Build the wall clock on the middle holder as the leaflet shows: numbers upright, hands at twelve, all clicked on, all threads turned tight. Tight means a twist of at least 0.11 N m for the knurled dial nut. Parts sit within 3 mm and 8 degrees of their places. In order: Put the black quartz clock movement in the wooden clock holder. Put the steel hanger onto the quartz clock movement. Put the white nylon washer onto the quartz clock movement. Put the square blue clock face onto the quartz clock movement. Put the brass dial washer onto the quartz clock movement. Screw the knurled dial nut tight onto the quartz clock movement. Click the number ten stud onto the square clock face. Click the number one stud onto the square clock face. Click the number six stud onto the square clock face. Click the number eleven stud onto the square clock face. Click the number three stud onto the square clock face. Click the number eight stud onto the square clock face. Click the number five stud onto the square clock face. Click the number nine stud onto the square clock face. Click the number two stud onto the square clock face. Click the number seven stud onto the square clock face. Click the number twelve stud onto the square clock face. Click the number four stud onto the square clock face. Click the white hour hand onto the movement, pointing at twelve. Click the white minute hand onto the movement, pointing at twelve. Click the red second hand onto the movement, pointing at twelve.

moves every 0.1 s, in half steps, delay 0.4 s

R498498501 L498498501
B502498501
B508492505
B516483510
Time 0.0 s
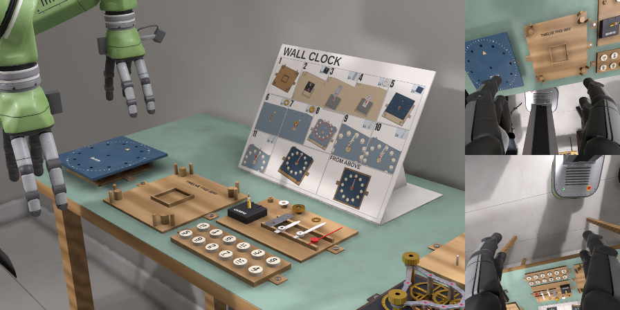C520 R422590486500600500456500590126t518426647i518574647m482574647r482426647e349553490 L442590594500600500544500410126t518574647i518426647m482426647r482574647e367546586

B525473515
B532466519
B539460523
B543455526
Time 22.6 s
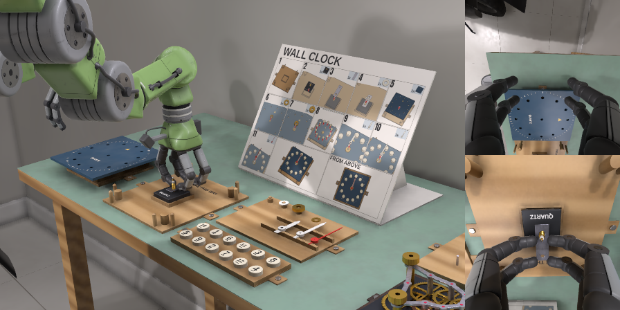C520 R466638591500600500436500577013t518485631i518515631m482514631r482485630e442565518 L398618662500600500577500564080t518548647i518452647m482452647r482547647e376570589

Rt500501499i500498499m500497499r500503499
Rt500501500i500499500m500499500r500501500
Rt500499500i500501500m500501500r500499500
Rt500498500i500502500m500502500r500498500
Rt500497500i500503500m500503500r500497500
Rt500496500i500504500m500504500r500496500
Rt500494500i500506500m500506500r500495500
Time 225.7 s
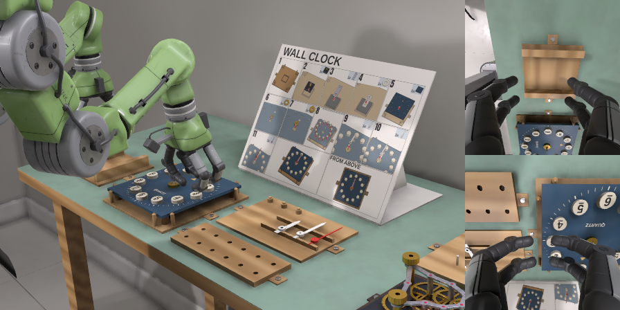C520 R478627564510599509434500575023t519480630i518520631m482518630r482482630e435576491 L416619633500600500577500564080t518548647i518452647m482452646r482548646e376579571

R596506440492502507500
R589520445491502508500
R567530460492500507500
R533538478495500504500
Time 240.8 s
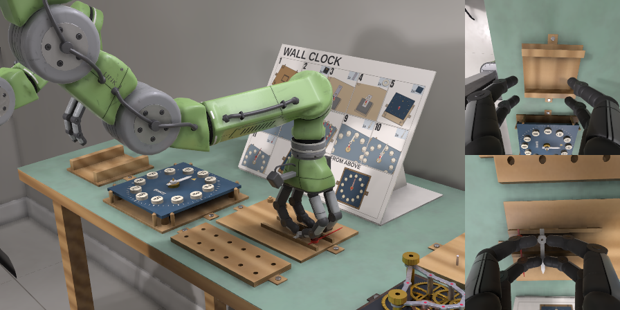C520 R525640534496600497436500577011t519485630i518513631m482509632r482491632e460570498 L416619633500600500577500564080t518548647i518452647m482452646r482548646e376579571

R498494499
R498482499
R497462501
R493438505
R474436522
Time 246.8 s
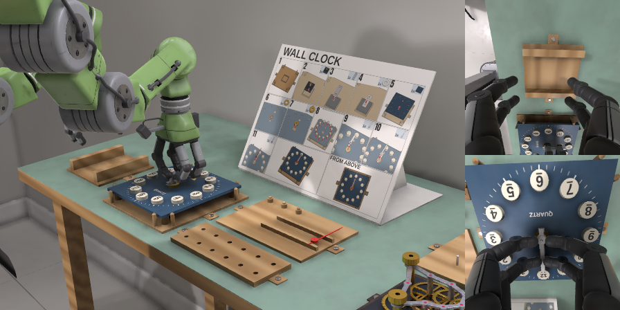C520 R465633589497600498437500578009t519487629i518512629m482508631r482491631e442569518 L416619632500600500577500564080t518548647i518452647m482452646r482548646e376579571

R499504497499500502500t500499500i500500501m500501500r500499500
R499502497t500498500i500501500
R499498497t500497500i500502500m500503500r500498500
R500496496500500500500t500497500i500504500m500503500r500497500
Rt500495500i500506500m500508500r500492500
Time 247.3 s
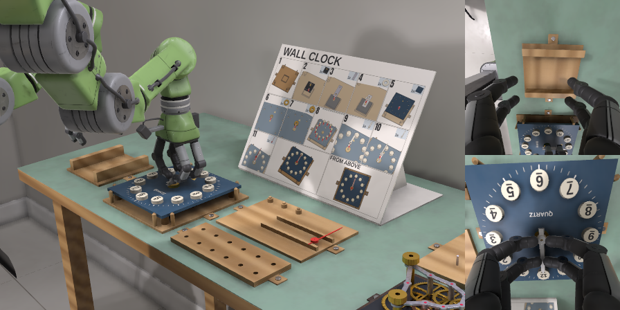C520 R465633589497600498437500578009t519487629i518512629m482508631r482491631e442569518 L416619632500600500577500564080t518548647i518452647m482452646r482548646e376579571

Rt500497501i500505501m500509500r500492500
R499494497
R502476497i500502501m500504500
R508460491t500500501
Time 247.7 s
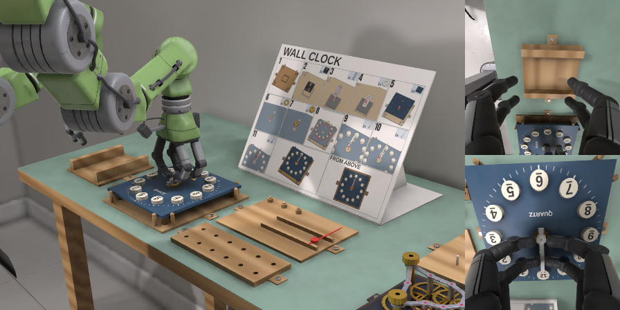C520 R465633589496600497437500578014t519484629i518514629m482511630r482489630e442569518 L416619633500600500577500564080t518548647i518452647m482452646r482548646e376579571

R535466467
R562482439
R579494423497500501500
R581498419
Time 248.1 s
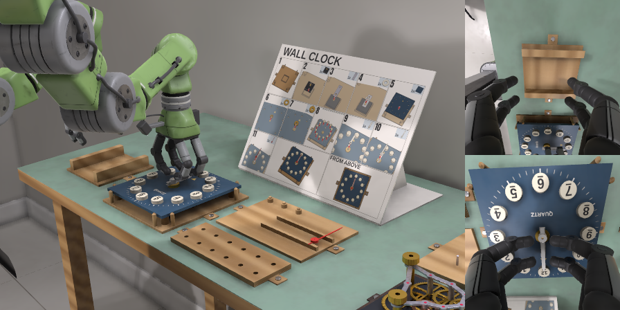C520 R465630589496600498437500578021t519481630i518518630m482519631r482482631e442569517 L416619633500600500577500564080t518548647i518452647m482452646r482548646e376579571

R582500420
R581500422
R581500422500498500500
R581500422
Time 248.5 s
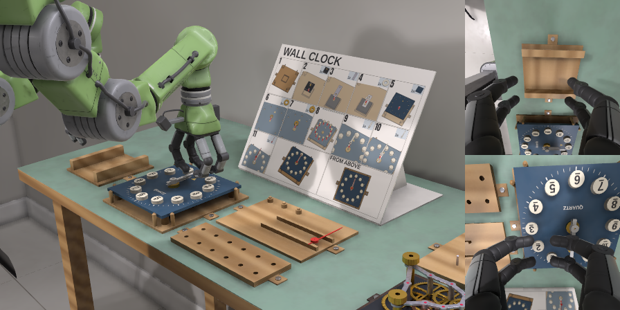C520 R478627577496600497437500578021t519481630i518519630m482519631r482481631e444570511 L416619633500600500577500564080t518548647i518452647m482452646r482548646e376579571

R581500419497500501500
R582498420
R582498420498500499500
R581500422e533484487 Le502502501
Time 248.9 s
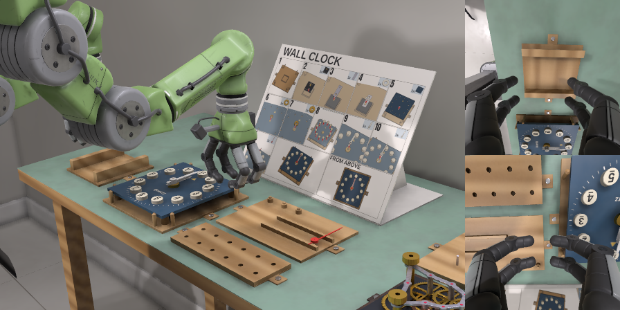C520 R495627561495600497437499577021t519481630i518519630m482519631r482481631e448571504 L416619633500600500577500564080t518548647i518452647m482452646r482548646e376579571

R580500421
R579502423
R572512430498498499500
R561528441
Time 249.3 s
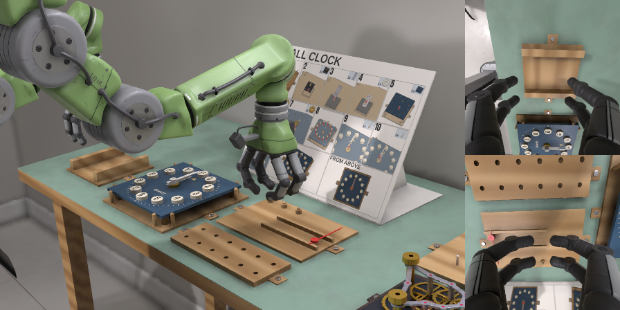C520 R512627545495600497437499577021t519481630i518519630m482519631r482481631e453570500 L416619633500600500577500564080t518548647i518452647m482452646r482548646e376579571

R537538464
R512538486
R498530499
R495518501
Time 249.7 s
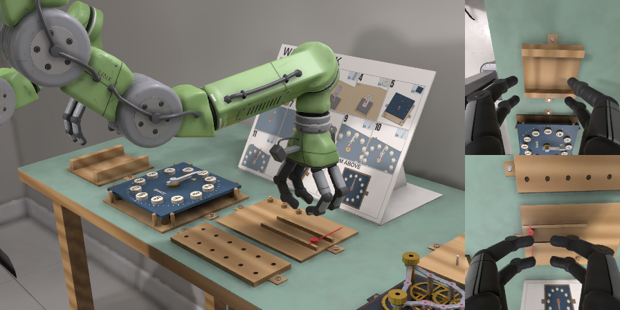C520 R527629530494600496436499577021t519481630i518519630m482519631r482481631e461567498 L416619633500600500577500564080t518548647i518452647m482452646r482548646e376579571

R496510500
R497506498
R498504499
hold
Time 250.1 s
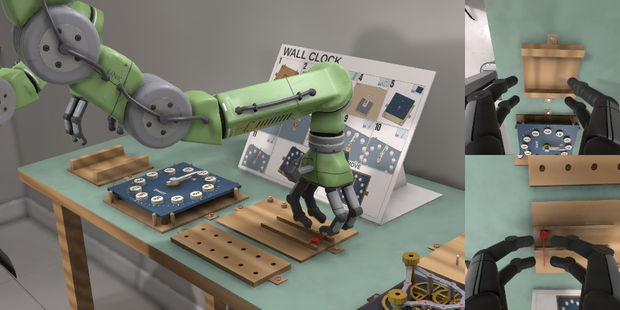C520 R531636527494600496436500577021t519481630i518519630m482519631r482481631e464568497 L416619633500600500577500564080t518548647i518452647m482452646r482548646e376579571

hold
hold
hold
hold
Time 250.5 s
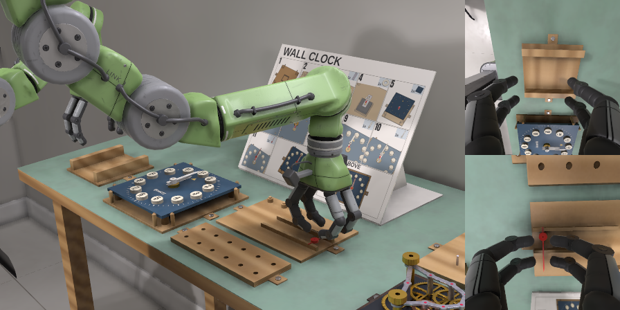C520 R530638527495600496436500577021t519481630i518519630m482519631r482481631e464568497 L416619633500600500577500564080t518548647i518452647m482452646r482548646e376579571

R497498501
hold
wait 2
R498506499
R498516499
